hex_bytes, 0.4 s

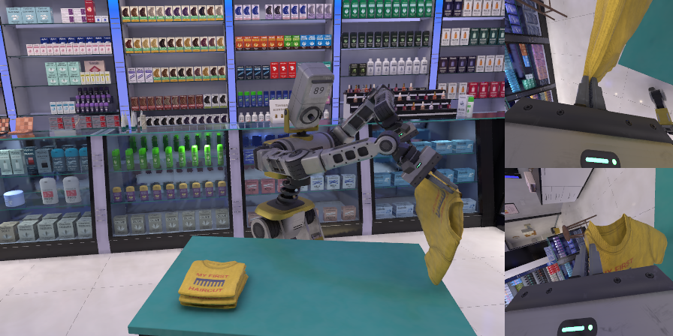R 537 320 1008, 76 57 -32, -57 81 8, 4. L 594 317 1388, 57 82 -8, -81 57 12, 3. Base. Camera 679, -1 24 97, 100 3 0

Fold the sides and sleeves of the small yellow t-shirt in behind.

800800800800800800FD7800800800800800800FC550E800800
